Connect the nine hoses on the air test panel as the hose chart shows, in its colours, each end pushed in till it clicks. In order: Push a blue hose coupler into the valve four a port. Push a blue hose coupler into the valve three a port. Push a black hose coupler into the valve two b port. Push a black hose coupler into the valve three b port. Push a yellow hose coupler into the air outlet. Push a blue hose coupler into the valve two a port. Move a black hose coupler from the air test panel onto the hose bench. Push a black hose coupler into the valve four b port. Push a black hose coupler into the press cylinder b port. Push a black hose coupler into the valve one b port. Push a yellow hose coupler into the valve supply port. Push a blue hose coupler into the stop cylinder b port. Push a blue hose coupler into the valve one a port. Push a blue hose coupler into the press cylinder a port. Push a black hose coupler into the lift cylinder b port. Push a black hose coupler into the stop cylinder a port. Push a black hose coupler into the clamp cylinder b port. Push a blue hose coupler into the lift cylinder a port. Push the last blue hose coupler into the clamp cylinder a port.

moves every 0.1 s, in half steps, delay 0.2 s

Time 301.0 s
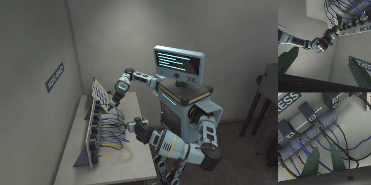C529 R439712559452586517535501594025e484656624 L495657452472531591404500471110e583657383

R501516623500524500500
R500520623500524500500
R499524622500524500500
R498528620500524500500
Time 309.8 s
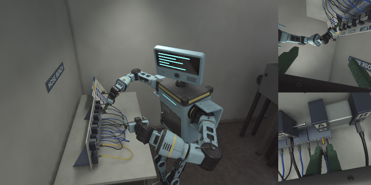C529 R424725574451587493485500599014e497664639 L495657452472532591404500471110e583657383

R479498503500496500500
R479498498
R479498498
R481498498499500503500
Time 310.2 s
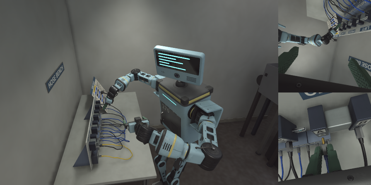C529 R420725575451587491483500599014e496664638 L495657452472532591404500471110e583657383

R479496498
R477496497498502505500
R475494498499502507500
R472494497
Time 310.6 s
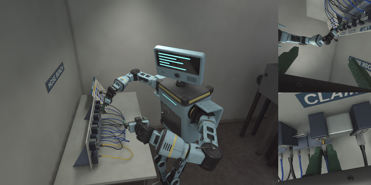C529 R417725575451587491483500598014e494664636 L495657452472532591404500471110e583657383

R471492498498500510500
Re497492497
R481494498499500507500
R493496499501500502500
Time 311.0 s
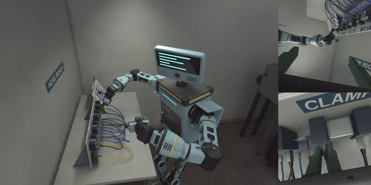C529 R416725575450586491483500599014e494663636 L496657452472532591404499471110e583657383

R504500500499500498500
R507500501499500498500
hold
R506502499
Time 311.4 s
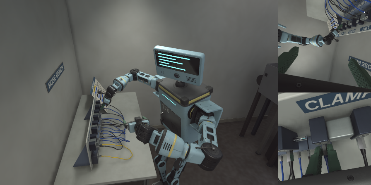C529 R416725575451587491483501599014e494663636 L495657452472532591404500471110e583657383

hold
R500500500500500500500
hold
hold
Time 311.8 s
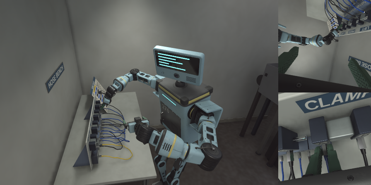C529 R416725575450586491483500599014e494663636 L495657452472532591404500471110e583657383

R503500501
R503500501500500500511
R504500500
R507500501501500497500
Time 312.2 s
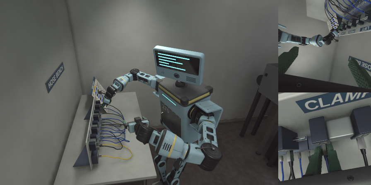C529 R416725575450586491483500599025e494663636 L495657452472532591404500471110e583657383

hold
R502498499
R504492500
R512480501
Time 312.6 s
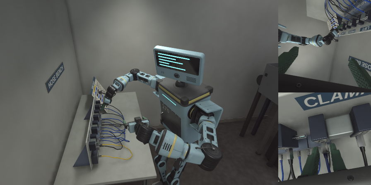C529 R417725575451587492483500599025e494663636 L495657452472532591404500471110e583657383

R526462504
R538444502501502497540
R555432499501506493540
R570428490501508488540
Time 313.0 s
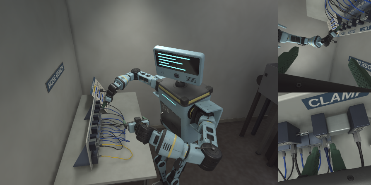C529 R422717575452587492484500599031e497662639 L495657452472532591404500471110e583657383

R582428482501510484540
R588432475502510481540
R592434471502510481536
R596436469502512481500
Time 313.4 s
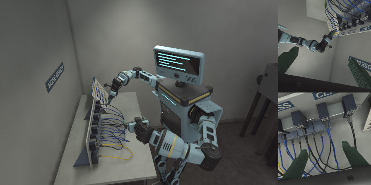C529 R439702572460592496491501600089e499659641 L495657452472532591404500471110e583657383

R597438466502512481500
R597440466502512481500e478466477
R594442465501510482500e479462474
R589444468500510485500e480462472
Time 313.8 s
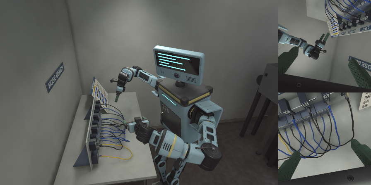C529 R462686564473596500501500600110e496654637 L495657452472532591404500471110e583657383

R568456475501506488500e485466476
R545470484501504493500
R524484491500502496500
hold
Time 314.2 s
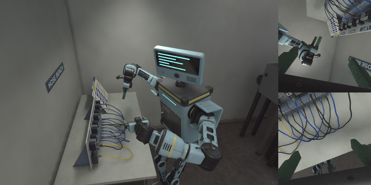C529 R474678559479598501505500600110e493647632 L495657452472532591404500471110e583657383

hold
hold
hold
hold
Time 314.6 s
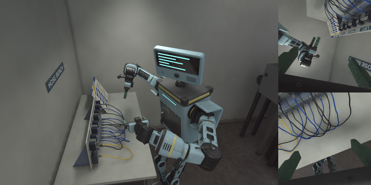C529 R475678559480598501505500600110e492646632 L495657452472532591404500471110e583657383

R499500498
hold
hold
hold
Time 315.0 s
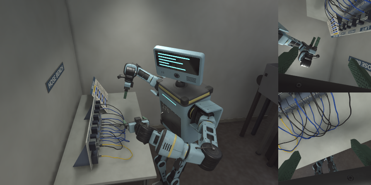C529 R475678558480598501505500600110e492646632 L495657452472532591404500471110e583657383

hold
hold
hold
hold
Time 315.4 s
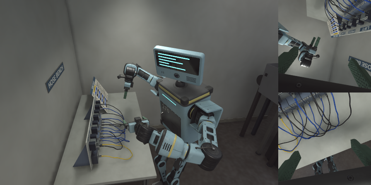C529 R475678558480598501505500600110e492646632 L495657452472532591404500471110e583657383

done
